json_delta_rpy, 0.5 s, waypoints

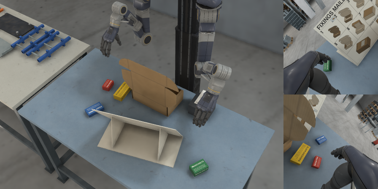R 356 -239 1087, 0 0 -100, 100 0 0, 96, tips 15 -12 123, 21 106 124, 4 106 125, -13 107 122, -28 104 102. L 475 415 1045, 0 0 -100, -100 7 0, 96, tips 15 12 123, 21 -106 124, 4 -106 125, -13 -107 122, -28 -104 102. Base. Camera 1390 829 2284, -51 -44 -74, -59 80 -7

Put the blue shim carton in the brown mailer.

{"right": {"position": {"x": -1.2, "y": 0.7, "z": 0.6}, "rotation": {"roll": 0.0, "pitch": -0.1, "yaw": 0.0}}, "left": {"position": {"x": -1.2, "y": 0.7, "z": 0.3}, "rotation": {"roll": 0.0, "pitch": -0.1, "yaw": 0.0}, "thumb": {"thumb_x": -0.1, "thumb_y": 0.0, "thumb_z": 0.0}}, "base": {"forward": 8.4, "left": -0.1, "turn_left": -0.4}}
